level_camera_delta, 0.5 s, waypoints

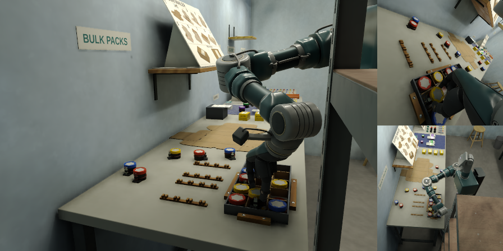R 157 312 613, -1 100 2, -22 -2 97, 22, tips 15 21 124, 15 72 125, 7 45 63, -10 42 56, -22 42 51. Base. Camera 367, -1 23 97, 100 3 0

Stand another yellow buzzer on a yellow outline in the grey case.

R500514499500499501484t500509498i501490498m500500500r500500500l500500500 B500500500
